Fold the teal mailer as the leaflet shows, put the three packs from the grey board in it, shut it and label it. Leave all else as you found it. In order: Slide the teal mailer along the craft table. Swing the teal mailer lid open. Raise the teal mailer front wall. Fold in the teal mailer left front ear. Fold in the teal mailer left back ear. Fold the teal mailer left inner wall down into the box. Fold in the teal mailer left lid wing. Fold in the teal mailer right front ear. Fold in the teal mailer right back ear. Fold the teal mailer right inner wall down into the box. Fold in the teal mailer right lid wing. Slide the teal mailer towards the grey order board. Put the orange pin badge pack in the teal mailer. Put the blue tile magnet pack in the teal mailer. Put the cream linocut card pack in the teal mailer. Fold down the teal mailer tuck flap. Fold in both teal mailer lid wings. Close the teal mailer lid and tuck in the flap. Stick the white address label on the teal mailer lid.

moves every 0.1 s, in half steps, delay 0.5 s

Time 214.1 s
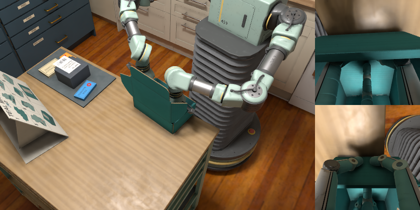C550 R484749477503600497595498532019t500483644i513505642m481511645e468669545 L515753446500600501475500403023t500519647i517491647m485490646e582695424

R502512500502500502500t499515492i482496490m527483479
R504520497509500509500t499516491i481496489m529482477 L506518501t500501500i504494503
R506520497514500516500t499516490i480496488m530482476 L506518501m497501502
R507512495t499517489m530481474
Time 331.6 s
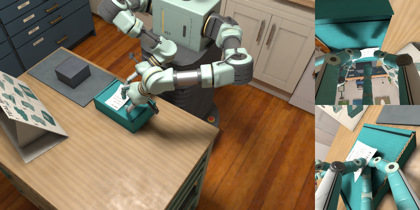C550 R464734469426554459534582546000t500488646i507502646m497499645e455657505 L467726444451582530476521405030t500523646i520489646m480489647e565669433

hold
R497498505 L497496506
hold
hold
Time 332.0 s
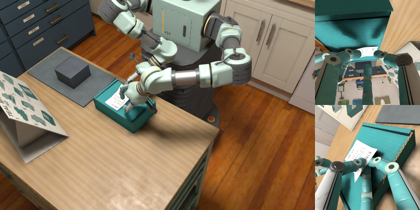C550 R464734469426554459534582546000t500488646i507502646m497499645e455657505 L466726444451582530476520405030t500523646i520489646m480489647e565669433

L497498505
hold
hold
hold
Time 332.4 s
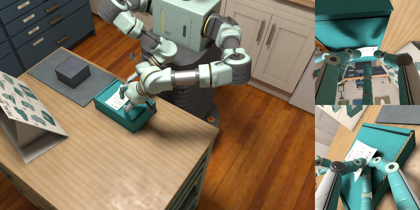C550 R464734469426554459534582546000t500488646i507502646m497499645e455657505 L466726445451582530476520405030t500523646i520489646m480489647e565669433

R503498504 L475498526
R505498507 L450500547500498500500
R505498509 L428502566
R505498509 L423508571
L439526557500498500500e435502513
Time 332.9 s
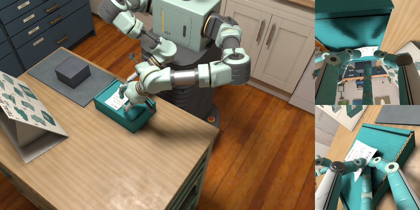C550 R464734469426554459534582546000t500488646i507502646m497499645e455657505 L466726445451582530476520405030t500523646i520489646m480489647e564669433

L463542537
L484544518
L495534509
L499524504
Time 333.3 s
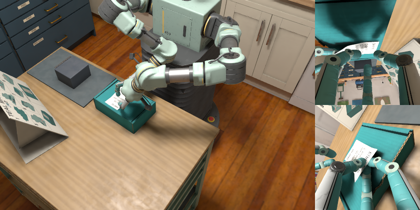C550 R465734470426554459534582546000t500488646i507502646m497499645e456657505 L459726451451582530476520405030t500523646i520489646m480489647e556668435

L500518502
hold
hold
Li504500502
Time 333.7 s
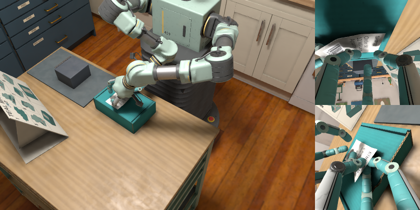C550 R465734470427554459534582546000t500488646i507502646m497499645e456657505 L452732457451582530477521405030t500523646i520489646m480489647e550670436

Lt500501501i505500503
Li506500503
hold
L499508504i507500503
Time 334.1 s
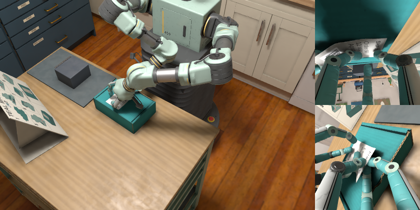C550 R465734470426554459534582546000t500488646i507502646m497500645e456657505 L452734457450582530477520405028t500522646i516488645m480489647e550671435

Li508501503
Lt500502501i509501503
hold
Li510501503
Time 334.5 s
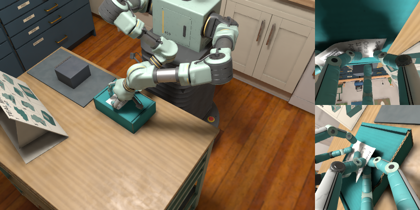C550 R465734470427554459534582546000t500489646i507502646m497500645e456657505 L452734457450582529477520405027t500522646i516488646m480489647e550671435

Lt500502501i511500503
hold
Li512500503
Lt500503501i513500503
hold
Rt500508496i487495493m512494493 Li514500503
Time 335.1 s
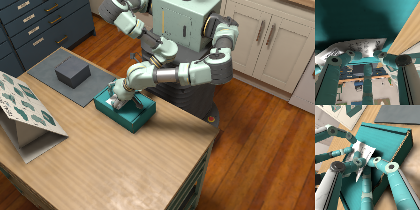C550 R465734470427554459534582546000t500489646i507502646m497500645e456658505 L452734457450582529477520405027t500522647i516489646m480489647e550671435

R501494504t500503499i496498498m504498498
Rt500499500i501500500m499500500 L500508502i514500503
Rt500498500i502501500m498501500
Rt500497499i502501499m497501499 Li515500504
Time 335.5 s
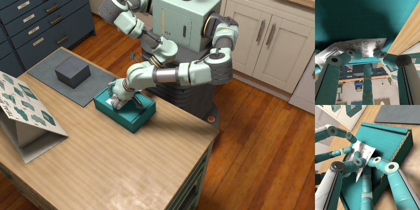C550 R465734470427554459534582546000t500489646i507502646m497500645e456658505 L452734457450582529477520405028t500522647i517489646m480489647e550671435

Rt500496500i503502499m497501499
Rt500493501i507505500m487507500
Rt500495501i507506501m486509500 Li515499504
Rm484509500
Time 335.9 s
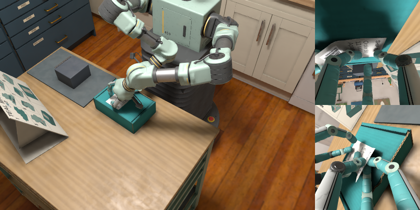C550 R465734470426554459534582546002t500487646i509503647m495501646e456657505 L452734457450582529477520405029t500523647i518489646m480489647e550671435

Rm485507501 Lt500501500i515499504
Rm487505501 Lt500500499
Rm487505503 Lt500499499i515498504
R504498499
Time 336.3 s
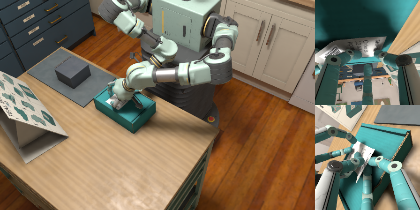C550 R465734470426554459535582546012t500482646i513506646m492506645e456657505 L452734457450582530477520405029t500524647i519489646m480489647e550671435

Rm488505504 L500508502t500499500
Rm488504504
Rm489504504 Li515497504
Rm489504504
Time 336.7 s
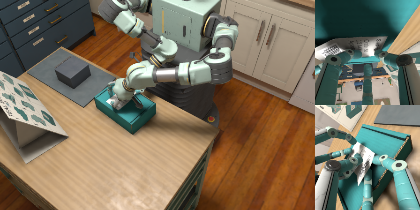C550 R464734471426554459535582546022t500480646i517509647m484510643e456657506 L452734457450582530477520405030t500524647i519490646m480489647e550671435

Rm490504504
Rm490504504 Li515497504
Rm491503504
Li515497504
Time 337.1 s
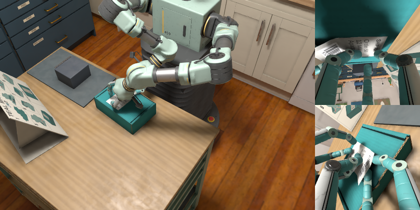C550 R465734471426554459535582546024t500480646i517509647m483510645e456657506 L452734457450582530477521405030t500523646i520490646m480489647e550671435

R503500506m496504502
R508498515m498504502
R515498522m499504502 Li516497504
R520496530m501504501
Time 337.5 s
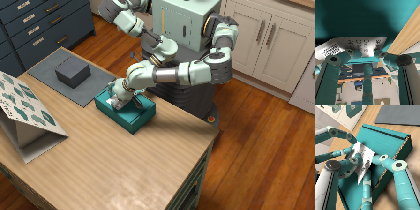C550 R465733470427554459535582546026t500480646i517509647m477510647e456657506 L452734457450581530477520405030t500523647i519489646m480489647e550671435

R525496533m502504500 Li516497504
R525496535m503504500
R525496537508500497500m504505499
R525496537516500488500m504502499
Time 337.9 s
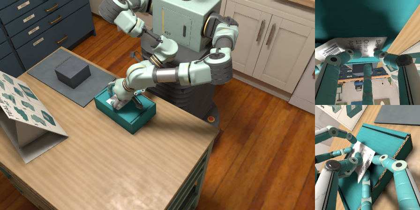C550 R466733471427554459534582546027t500480646i517509647m476510648e457657505 L452734457450581530477521405030t500523647i519489646m480489647e550671435

R520494532520500485500m503498498
R513496522516500488500m505499498
Rm502497499
hold
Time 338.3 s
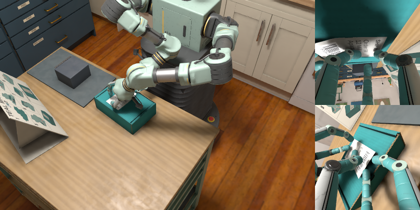C550 R470733476427554459535582546026t500480646i517509647m479512649e460656505 L452734457450581530477521405030t500523647i520489646m480489647e550671435

hold
hold
R500468498511504490500 L502494502498506500500i516497505
R497442496520506481500 L505484495498510500500
